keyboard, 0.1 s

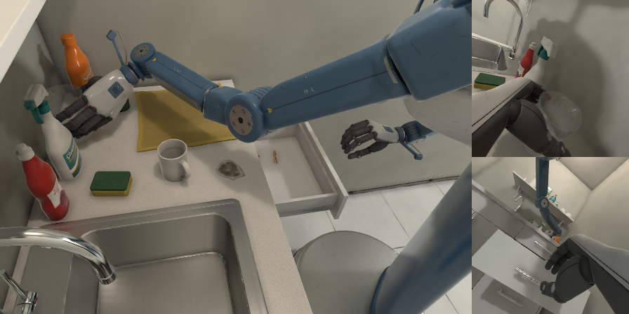R 484 901 929, -79 60 -14, -59 -80 -11, 30, tips 21 41 177, 30 92 178, 6 92 178, -18 93 173, -39 95 156. L -483 599 783, -89 46 3, 4 0 100, 132, tips 22 10 177, 30 -143 178, 6 -143 178, -18 -144 173, -39 -138 150. Camera 989, 2 71 70, 100 -3 0

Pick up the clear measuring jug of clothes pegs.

-
